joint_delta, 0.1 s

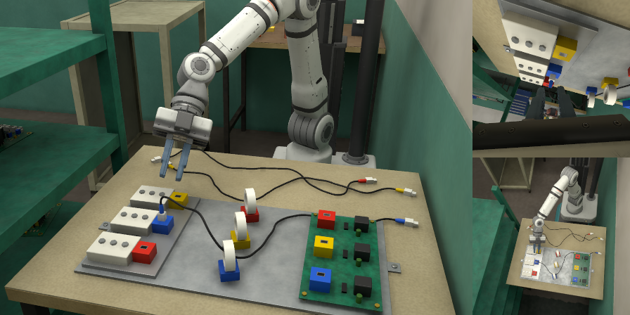R joints 29 10 104 45 29 -83, 627 -228 102, 74 -2 -67, -23 93 -28, 20. Torso joints 194. Base. Camera 1337 72 519, -87 -21 -45, -23 97 0

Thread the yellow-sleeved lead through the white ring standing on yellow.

R495487474345555563500 B500500500
